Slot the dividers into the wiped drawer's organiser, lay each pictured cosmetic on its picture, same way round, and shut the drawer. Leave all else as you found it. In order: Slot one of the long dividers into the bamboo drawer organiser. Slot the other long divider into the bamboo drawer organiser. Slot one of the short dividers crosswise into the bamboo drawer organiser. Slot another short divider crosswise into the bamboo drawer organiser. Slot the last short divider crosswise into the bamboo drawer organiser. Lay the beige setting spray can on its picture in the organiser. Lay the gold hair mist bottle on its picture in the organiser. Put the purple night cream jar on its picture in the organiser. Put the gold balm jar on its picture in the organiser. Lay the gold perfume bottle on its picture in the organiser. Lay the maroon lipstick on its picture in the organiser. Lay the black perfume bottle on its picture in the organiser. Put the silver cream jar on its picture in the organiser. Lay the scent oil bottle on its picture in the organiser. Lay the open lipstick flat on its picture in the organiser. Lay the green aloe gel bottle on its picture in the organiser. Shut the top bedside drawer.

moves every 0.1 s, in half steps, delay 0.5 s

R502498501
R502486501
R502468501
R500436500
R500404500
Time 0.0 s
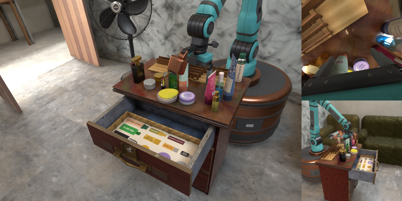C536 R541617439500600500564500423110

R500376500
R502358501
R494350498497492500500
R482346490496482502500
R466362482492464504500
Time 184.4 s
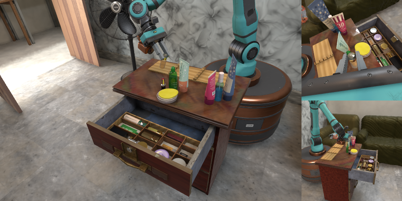C536 R507590448544578454427500431025

R506622393516492523500
R506636407512494519500
R505644418511494517500
R504650425508494514500
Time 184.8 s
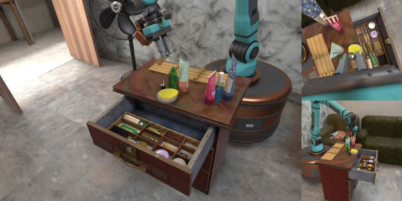C536 R507583428527594478436500423025

R505652429508496514500
R503652433507496513500
R504650436507496513500
R503646439508496511500
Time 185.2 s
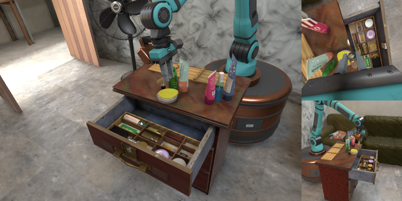C536 R508598412516598489440500420025

R504630446507496510500
R503608454506498508500
R502578467503498508500
R502552477
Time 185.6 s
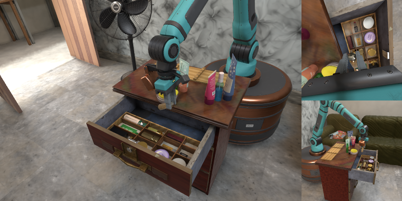C536 R508624398507600495442500418025

R501528487
hold
hold
hold
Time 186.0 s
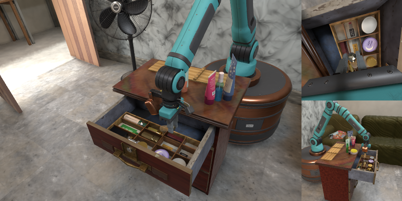C536 R509646389502600499444501417025

hold
hold
hold
R499496503
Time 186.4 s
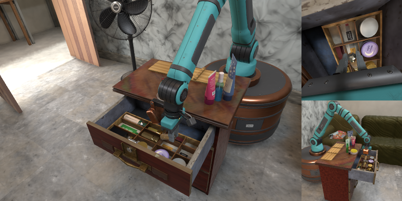C536 R509653385500600500444500417025

hold
hold
R499496503
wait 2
R498510501
R498526501
R498542501
R500550500
R501548502
R501546502500500500500
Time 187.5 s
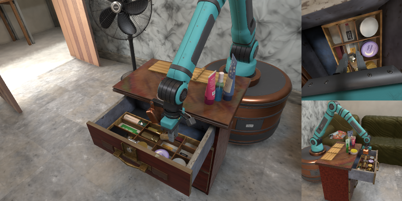C536 R509653386500600500444500417025

R503540501
R506536498
R505532497
R506532498
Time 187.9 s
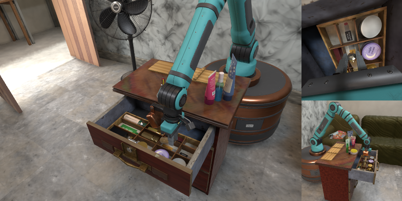C536 R508660386500600500444500417025

R504530499
R504526499
hold
hold
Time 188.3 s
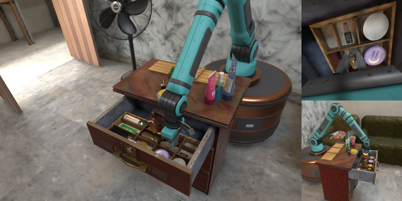C536 R509667385500600500444500417025

R500500500
hold
hold
R500498500500500500510
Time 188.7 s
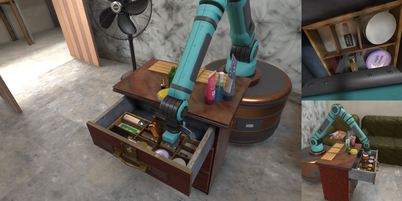C536 R510671385500600500444500417025

R500498500500500500504
R500490500
R501476502
R501456502
R501440502
R499436503
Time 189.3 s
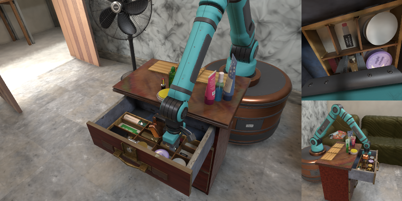C536 R510672385500600500444500417025

R499446503
R498462501
R501478502
hold
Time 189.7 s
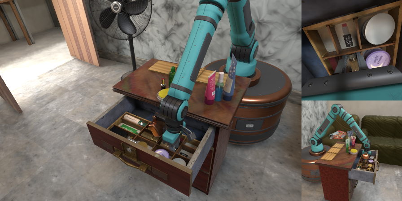C536 R510671385500600500444500417029

hold
hold
hold
hold
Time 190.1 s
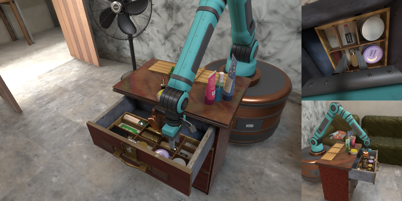C536 R510661385500600500444500417029

hold
R498480504498498497500
R498458508496496493500
R496420515490494485500
R495390525486490478500
R489364538482488471500
R485352552479484463503
R478352572476480456500
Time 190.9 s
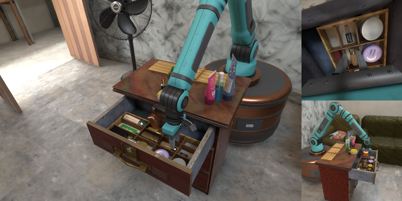C536 R510660385500600500444500417029

R471362590474478451500
R463384611475476445500
R456404627475474441504
R451434642476472438500
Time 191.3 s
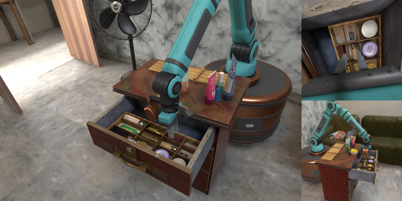C536 R509649387508600495447500415029

R449456652478472438500
R448472656481474439500
R450478654484476440500
R458480640488478445500
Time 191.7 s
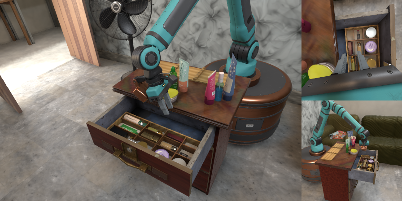C536 R506627398531594485456500410032

R467480620490482453500
R479482589494486464500
R488486562497490474500
R495490536
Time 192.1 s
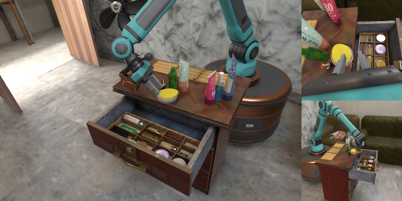C536 R497615423565574481472500404036

hold
hold
hold
hold
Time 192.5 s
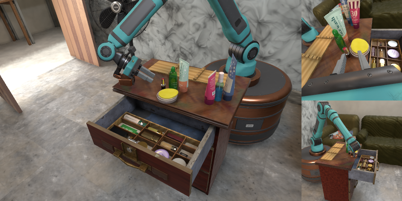C536 R491613441582555483481499402036

hold
hold
R504498497
hold
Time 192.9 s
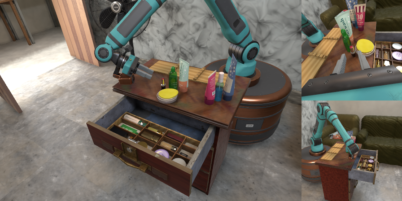C536 R490611447587547486484500401036

hold
R504498499
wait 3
R502498500
hold
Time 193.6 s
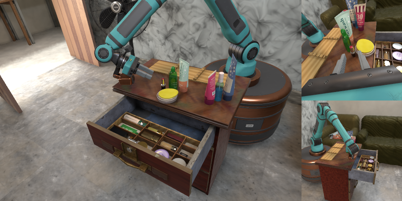C536 R490612447587547486484500401036

hold
R514504498
R526510496500500500496
R545520493
R559528490500500500496
R563530490
R560528492500500500496
R546520495
R534514497
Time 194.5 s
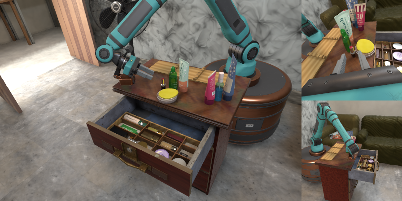C536 R491612447587547486484500401032

R520508497
hold
hold
R504498499500500500496
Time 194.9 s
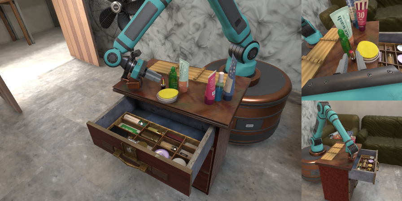C536 R500617445587547486484500401024

hold
hold
hold
hold
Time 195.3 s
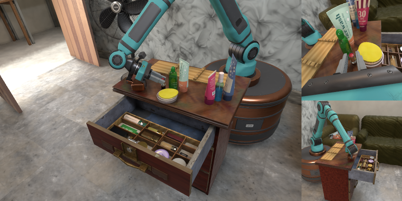C536 R504619445587547486484500401024

R502498500500500500496
hold
R502498500500500500496
hold
hold
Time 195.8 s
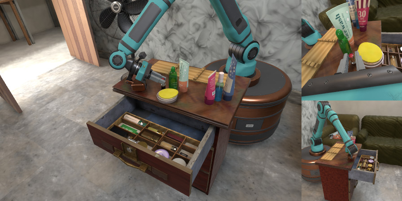C536 R504619445587547486484500401020

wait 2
R502480500
R502460498500502502500
R499432484501504508500
R500416462503506518500
R513430419505512530500
R529460379509520537500
R545490351510526543500
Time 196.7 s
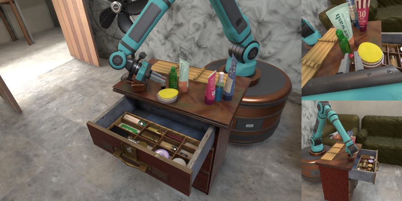C536 R504619445587546486484500401016

R551510340512530545500
R552526338514530546500
R552542343516530547500
R549564351518528547500
